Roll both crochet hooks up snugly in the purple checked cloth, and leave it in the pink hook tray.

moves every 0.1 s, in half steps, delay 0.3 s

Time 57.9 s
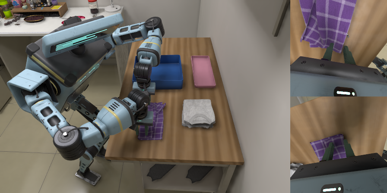C542 R485720422500600500400500508032e426669374 L489721474500600500400500508032e505647548

hold
hold
R500504500500498500490 L500506500501500502492
R500504500500498500490
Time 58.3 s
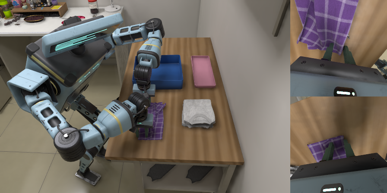C542 R485723422500600500400500508032e426671374 L489723474500600500400500508032e505648547

hold
L498506501500500500497
hold
hold
hold
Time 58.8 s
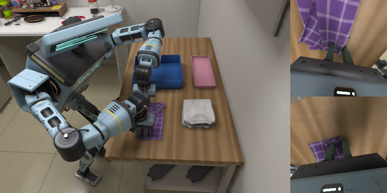C542 R485723422501600500400501507023e426671373 L489723474500600500400500508025e505648547

R499504498500500503492 L498506501500500503492
Le500496503
hold
hold
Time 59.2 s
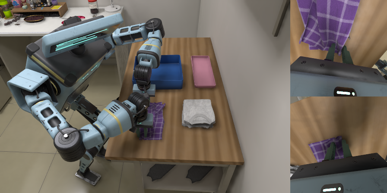C542 R485723422501600500400501507023e426671373 L489723474501600500400501508016e505648547

hold
R499504498500500500493 L497506502501500502493
hold
hold
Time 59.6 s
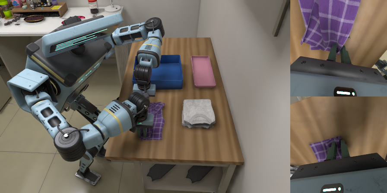C542 R485723422500600499400500508015e426671374 L489723474501600500400501508015e505647547

hold
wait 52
R500494500 L498494501
R498484501 L497484500
L499486498500500500495
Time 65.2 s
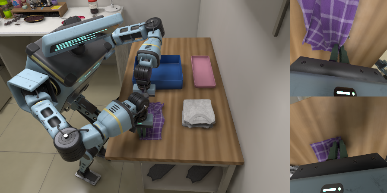C542 R485723422501600500400501507009e426671373 L489723474501600500400501508007e505647547

R500494500
hold
hold
hold
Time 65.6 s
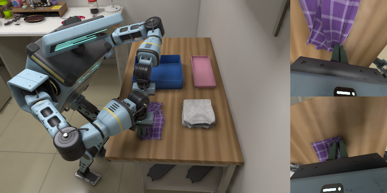C542 R485721422500600499400501508009e426670373 L489721474500600500400500508002e504646547

hold
R506476501 L507476499
R512448499e506468505 L514450499
R514432499e509458508 L517432499
R515428496 L518428496
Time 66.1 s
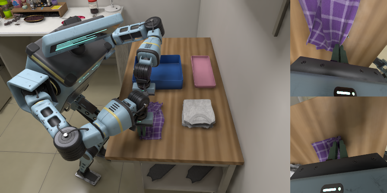C542 R485720422500600499400500508009e426670374 L489720474500600500400500508002e504646547

R516426495 L518426494
R516426495 L518426494
R514426492 L517426492
R512426486e504458512 L513428487e485466491
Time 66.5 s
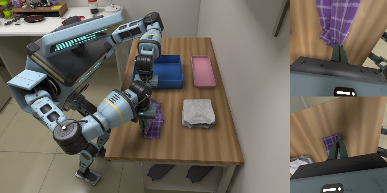C542 R489705422500600500400500508009e428662375 L493706473500600500400500508002e503641549

R510428480e497444510 L511428479e489476493
R510432474e492442509 L509432473e485472471
R508440468e489448506 L507442469501500502500e484474467
R504454469e488458504 L504452469e485478468
